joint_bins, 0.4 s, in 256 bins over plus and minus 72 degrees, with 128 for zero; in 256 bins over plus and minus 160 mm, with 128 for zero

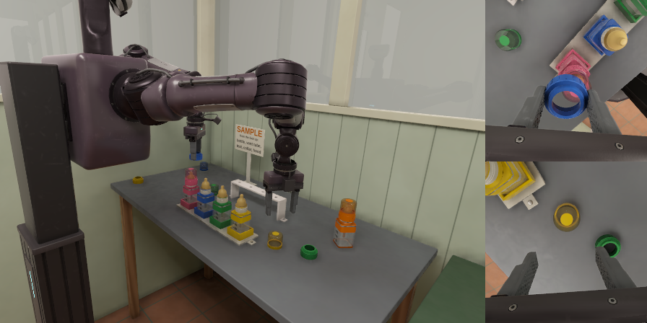R joints 118 75 -131 111 -74 2 -116, 402 -376 141, -1 1 -100, 87 -50 -1, 70. L joints 115 23 -112 111 -71 17 119, 423 62 221, 0 0 -100, -84 -55 0, 49. Torso joints 771. Base. Camera -277 -826 518, 71 65 -27, 68 -73 4

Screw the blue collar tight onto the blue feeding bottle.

97 120 140 92 145 131 78 163 118 103 132 118 130 123 194 95 128 128 128 128
